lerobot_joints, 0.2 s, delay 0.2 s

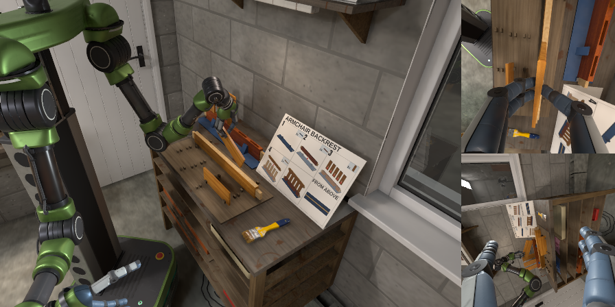R joints 69 8 96 115 -106 115, 403 -459 218, 65 67 -35, -29 -21 -93, 126, tips 0 -75 146, 12 74 147, -12 74 147. L joints -6 19 123 143 112 24, 511 250 230, -9 10 -99, 72 69 1, 3, tips 0 11 144, 12 -9 146, -12 -10 146. Torso joints 610. Base. Camera 712 -810 901, -14 80 -59, 99 17 0
{"right_j1.pos": 68.9, "right_j2.pos": 8.1, "right_j3.pos": 95.8, "right_j4.pos": 115.0, "right_j5.pos": -105.8, "right_j6.pos": 114.9, "right_grip.pos": 100, "right_thumb_x.pos": 0.0, "right_thumb_y.pos": -74.9, "right_thumb_z.pos": 145.6, "right_index_x.pos": 11.5, "right_index_y.pos": 73.7, "right_index_z.pos": 146.7, "right_middle_x.pos": -11.5, "right_middle_y.pos": 73.7, "right_middle_z.pos": 146.7, "left_j1.pos": -6.1, "left_j2.pos": 18.6, "left_j3.pos": 122.6, "left_j4.pos": 142.5, "left_j5.pos": 112.0, "left_j6.pos": 23.7, "left_grip.pos": 2, "left_thumb_x.pos": 0.0, "left_thumb_y.pos": 10.5, "left_thumb_z.pos": 144.2, "left_index_x.pos": 11.5, "left_index_y.pos": -9.3, "left_index_z.pos": 146.3, "left_middle_x.pos": -11.5, "left_middle_y.pos": -9.7, "left_middle_z.pos": 146.1, "t1.pos": 610.1, "forward.pos": 0.0, "left.pos": 0.0, "turn_left.pos": 0.0}

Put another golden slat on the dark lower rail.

{"right_j1.pos": 68.9, "right_j2.pos": 8.1, "right_j3.pos": 95.8, "right_j4.pos": 115.0, "right_j5.pos": -105.8, "right_j6.pos": 114.9, "right_grip.pos": 100, "right_thumb_x.pos": 0.0, "right_thumb_y.pos": -74.8, "right_thumb_z.pos": 145.6, "right_index_x.pos": 11.5, "right_index_y.pos": 73.6, "right_index_z.pos": 146.8, "right_middle_x.pos": -11.5, "right_middle_y.pos": 73.6, "right_middle_z.pos": 146.8, "left_j1.pos": -3.3, "left_j2.pos": 26.7, "left_j3.pos": 109.9, "left_j4.pos": 129.2, "left_j5.pos": 111.9, "left_j6.pos": 7.5, "left_grip.pos": 0, "left_thumb_x.pos": 0.0, "left_thumb_y.pos": -10.2, "left_thumb_z.pos": 133.2, "left_index_x.pos": 11.5, "left_index_y.pos": 9.1, "left_index_z.pos": 137.4, "left_middle_x.pos": -11.5, "left_middle_y.pos": 6.4, "left_middle_z.pos": 138.4, "t1.pos": 610.2, "forward.pos": 0.2, "left.pos": -0.2, "turn_left.pos": 0.0}
